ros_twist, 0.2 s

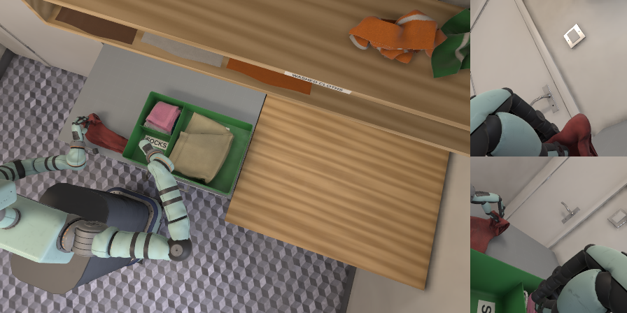R 457 -245 973, 17 26 -95, 52 79 31, 0, tips 10 36 102, 18 41 105, 3 42 105. L 498 132 843, 84 11 -52, -43 -44 -79, 1, tips 14 -30 105, 18 -43 106, 5 -44 106. Base. Camera 322 -680 2073, 19 7 -98, 34 -94 0

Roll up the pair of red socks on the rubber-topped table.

right_twist: {linear: {x: 0.000, y: 0.000, z: 0.000}, angular: {x: 0.00, y: 0.00, z: 0.00}}
right_gripper: {position: 0.000}
right_thumb: {thumb_x: 0.000, thumb_y: 0.000, thumb_z: 0.000}
right_index: {index_x: 0.000, index_y: 0.000, index_z: 0.000}
right_middle: {middle_x: 0.000, middle_y: 0.000, middle_z: 0.000}
left_twist: {linear: {x: -0.019, y: -0.020, z: -0.014}, angular: {x: 0.02, y: -0.03, z: 0.13}}
left_gripper: {position: 0.000}
left_thumb: {thumb_x: 0.000, thumb_y: 0.000, thumb_z: 0.000}
left_index: {index_x: 0.000, index_y: 0.000, index_z: 0.000}
left_middle: {middle_x: 0.000, middle_y: 0.000, middle_z: 0.000}
cmd_vel: {linear: {x: 0.000, y: 0.000}, angular: {z: 0.00}}
